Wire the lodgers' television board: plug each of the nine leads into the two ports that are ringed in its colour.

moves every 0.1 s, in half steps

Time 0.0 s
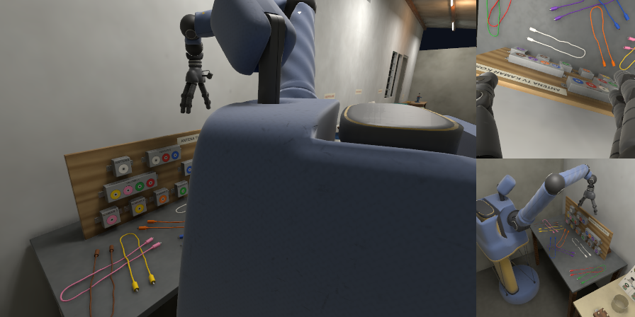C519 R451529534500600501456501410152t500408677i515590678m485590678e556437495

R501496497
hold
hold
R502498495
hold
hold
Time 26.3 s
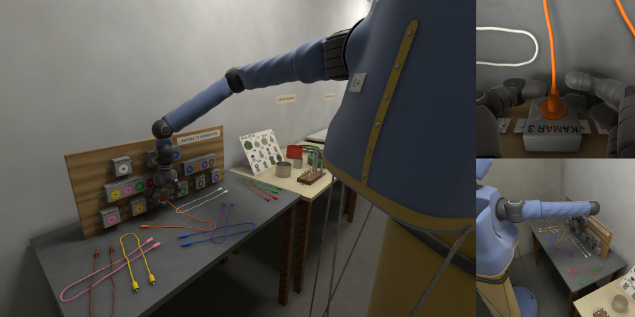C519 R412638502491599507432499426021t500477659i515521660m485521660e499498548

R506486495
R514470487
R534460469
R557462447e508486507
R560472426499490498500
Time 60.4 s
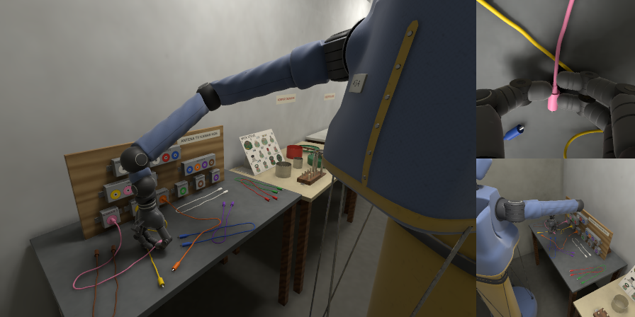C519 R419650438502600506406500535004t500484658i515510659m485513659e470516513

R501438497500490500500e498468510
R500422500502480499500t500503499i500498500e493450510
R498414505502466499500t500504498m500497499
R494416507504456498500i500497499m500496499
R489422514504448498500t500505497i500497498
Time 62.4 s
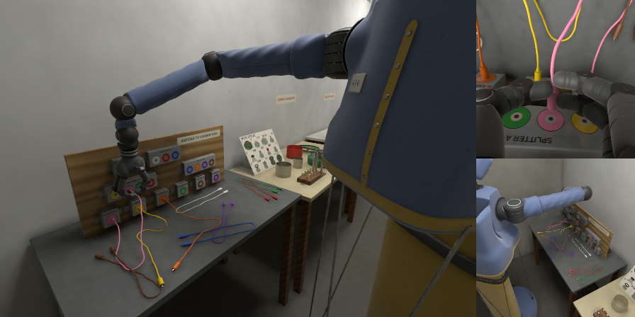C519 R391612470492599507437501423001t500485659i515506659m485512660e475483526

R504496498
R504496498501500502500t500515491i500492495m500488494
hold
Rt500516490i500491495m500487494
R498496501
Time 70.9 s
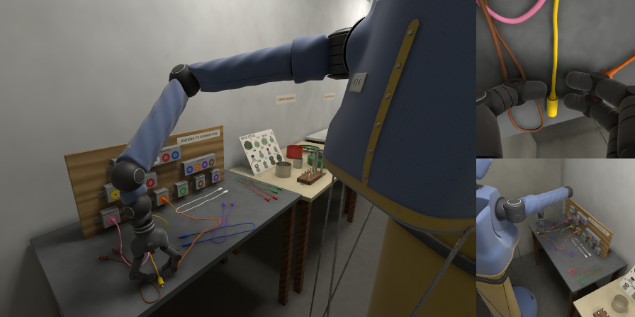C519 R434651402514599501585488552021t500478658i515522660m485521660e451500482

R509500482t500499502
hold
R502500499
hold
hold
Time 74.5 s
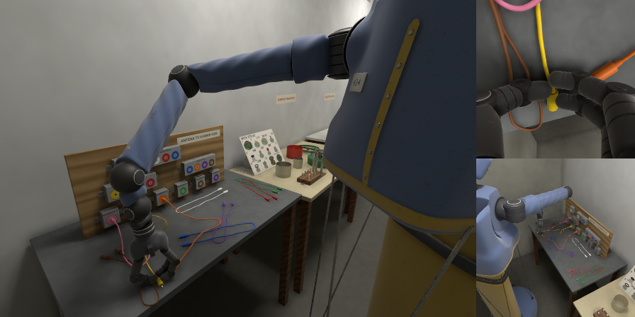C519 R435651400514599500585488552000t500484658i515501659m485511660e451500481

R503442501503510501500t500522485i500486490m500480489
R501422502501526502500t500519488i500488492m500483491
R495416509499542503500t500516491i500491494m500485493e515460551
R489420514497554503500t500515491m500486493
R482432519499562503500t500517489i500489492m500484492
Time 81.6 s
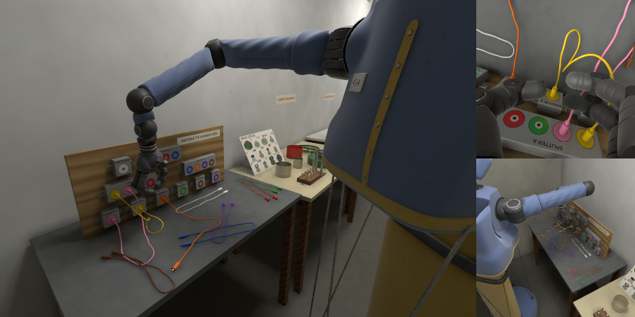C519 R414605470492599515457510410022t500477658i515522660m485521660e478471529

R594504565498456496500e589506591
R593504563498454496500e593510587
R592506561497452499500e601514585
R591506564497450499500
R588506563497450499500
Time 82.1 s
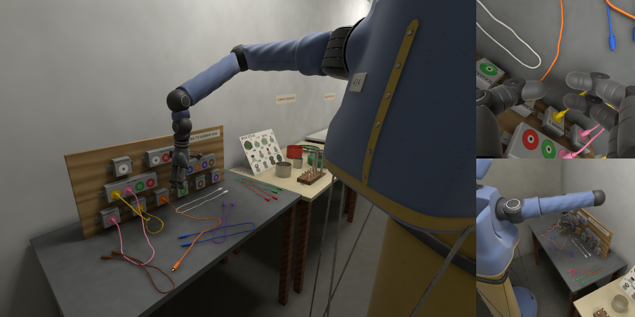C519 R439607487488599508501508400022t500477658i515522660m485521660e505473553

R588508561499448498500
R585506560499446498500
R584504558498446496500
R586506557498446496500
R584506558499446498500
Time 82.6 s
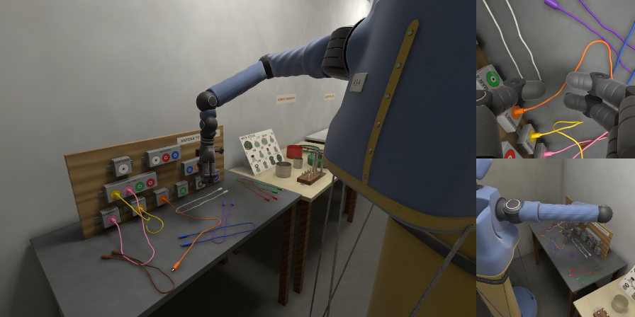C519 R462610503487599500549507413022t500477658i515522660m485521660e540481570

R585506560499446498500
R585506560499444498500
R582508559501444497500
R582508559501444497500
R584508558501444497500
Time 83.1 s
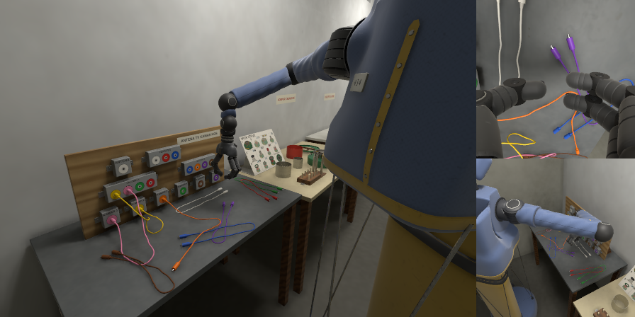C519 R482612518490599495583505445022t500477658i515522660m485521660e575489577

R584508558501444497500e613522501
R585508560501446497500e606520495
R583508561501446497500e598512492
R585510560501446497500e592504490
R584510558502446499500e586502487
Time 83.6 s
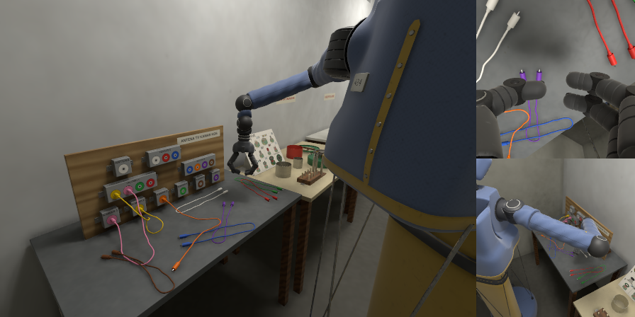C519 R507616536496600491600503498022t500477658i515522660m485521660e604493575

R585510560504448498500e579498485
R588512561504448498500e577490484
R588514563504450498500e573492482
R588516563504452498500e570490481
R588520563502454499500e566482481
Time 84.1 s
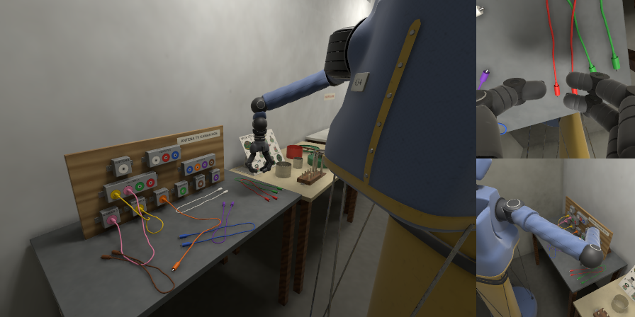C519 R529619551501600493592502540022t500477658i515522660m485521660e626491570

R591524564502454499500e563480480
R589530564504458498500e555482481
R585542560504462498500e545490483
R572554550502466499500e528498489
R546566532502472499500e500510500
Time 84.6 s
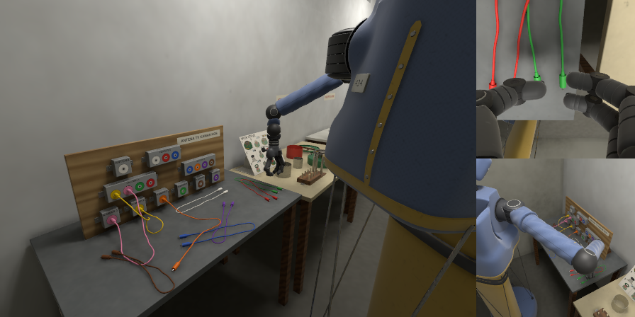C519 R552630568504600494571501571022t500477658i515522660m485521660e640487565

R523570516503480501500e481518507
R506560504503490501500e476518509
R499540498e479518507
R498516496
R501502497502500499500
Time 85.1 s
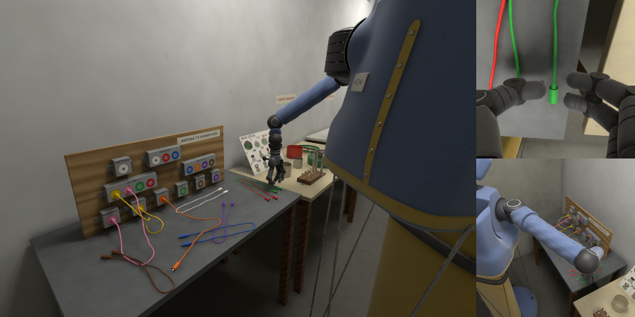C519 R555644570505600496564500577022t500477658i515522660m485521660e637491567

hold
hold
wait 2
R497496497
hold
R497498497
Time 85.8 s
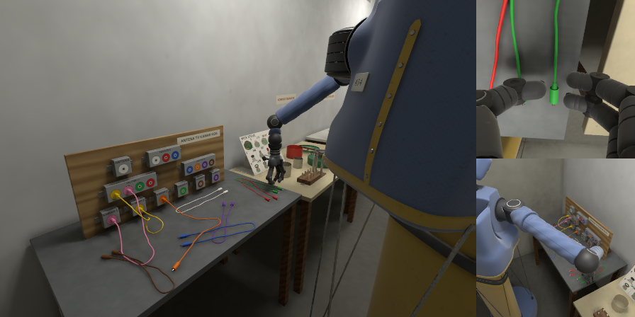C519 R554644570505600496564500577022t500477658i515522660m485521660e636491567

hold
hold
R506510493
R512522488
R512528488e496520500
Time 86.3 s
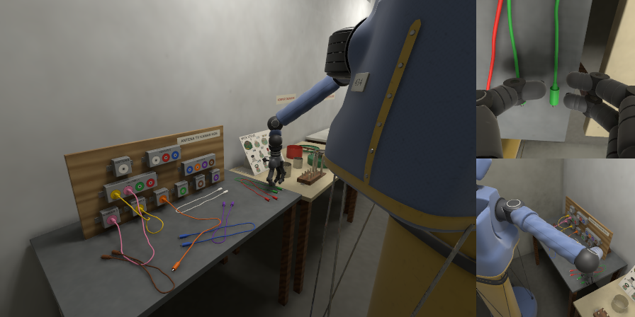C519 R555647569505600496564500577022t500477658i515522660m485521660e635491567

R509528491
R506522493
R504516494
hold
hold
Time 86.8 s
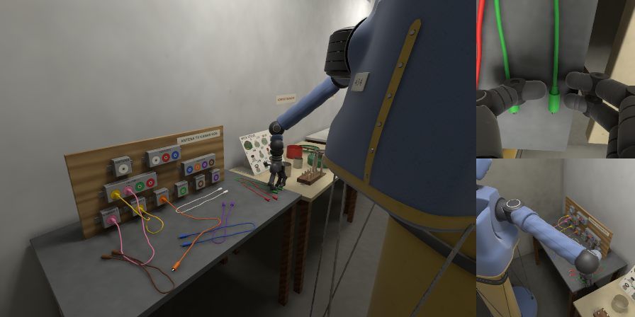C519 R557653568505600496564500577021t500477658i515521659m485521660e635494567

R499500498t500503500i500497501m500496500
Rt500504500i500496501m500495500
Rt500504500m500495500
Rt500504500i500496501m500495500
Ri500496501m500495500
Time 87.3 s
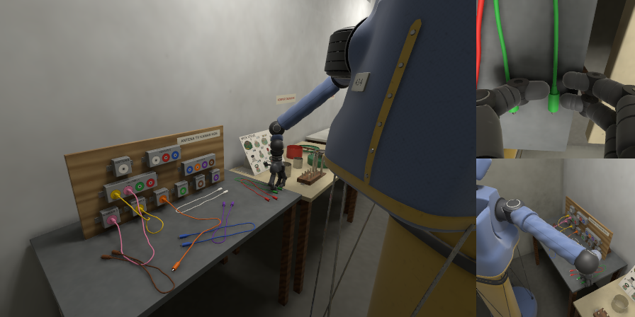C519 R557653568505600497564500577013t500481658i515518659m485516660e635494567

Rt500503500i500496501m500495500
Rt500499500i500496501m500499500
Rt500498500i500496501
Ri500496501
Ri500496501
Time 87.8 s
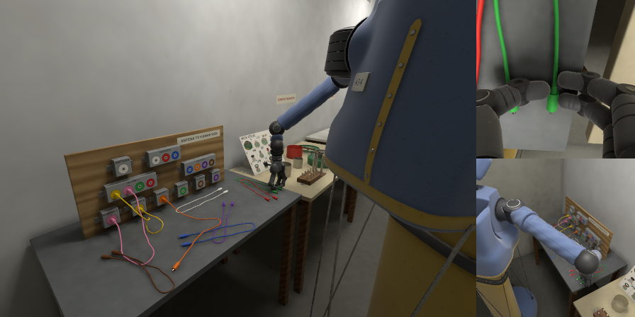C519 R557653568505600497564500577008t500481658i515511659m485514661e635494567

Ri500496501
R498500496t500504499i500499500m500497499
R498496496
R498480496t500504499m500496499e502500499
R496460495t500503499i500499500e514492496
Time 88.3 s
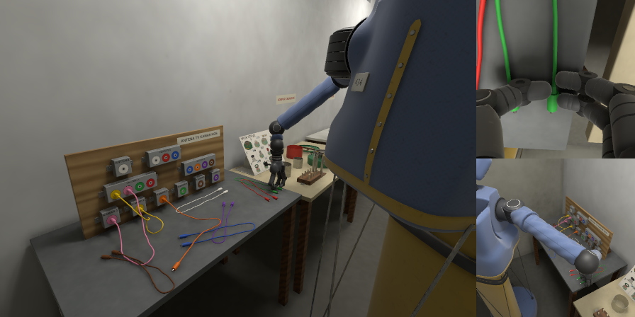C519 R557652568505600496564500577004t500483658i515509659m485513660e635493567

R486438489500510500500t500503499m500496499e512484497
R472426482500524500500t500504498i500498499m500496498e508484498
R449436471497538499500t500505498i500497499m500495498e489502505
R432454463497546499500e462514513
R422468459499552498500t500506497i500497498e448524517
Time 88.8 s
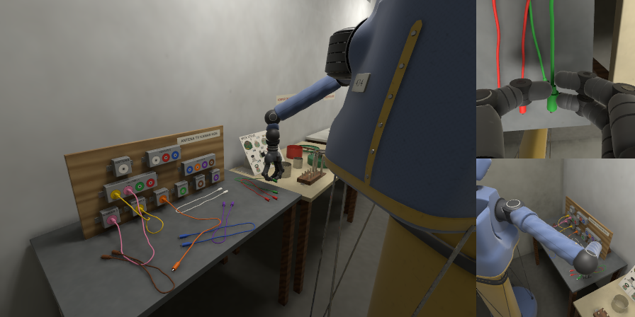C519 R547636562503600495581501559002t500484659i515507659m485511660e636492567

R423476458499554498500i500497498m500494497e450526516
R426480459499556498500t500507496i500496498e446526516
R431480459497558499500m500493497e451524514
R431482459498558501500t500508496e449520513
R434486462498560501500t500509495i500496498m500492496e452520511
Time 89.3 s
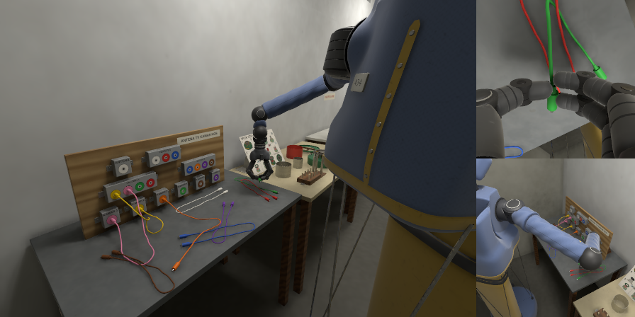C519 R528631552501600493600500510001t500484659i515506659m485511660e624498571

R432486463498560501500e448518511
R435486464498562501500t500510494i500495497m500491496e448510511
R437488463498562501500e434486515
R437490463498562501500e428478516
R439488464498562501500t500511494i500494497m500490496e423464516
